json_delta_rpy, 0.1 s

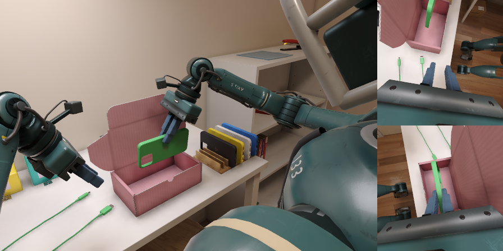R 527 -12 167, 15 49 -86, 99 -2 15, 11. L 476 210 166, -1 -54 -84, -100 1 1, 24. Base. Camera 4 331 485, 70 -58 -42, -64 -77 -2

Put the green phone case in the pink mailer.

{"right": {"position": {"x": 4.1, "y": 7.9, "z": -4.2}, "rotation": {"roll": -0.2, "pitch": -1.4, "yaw": -0.2}, "grip": 0.07}}
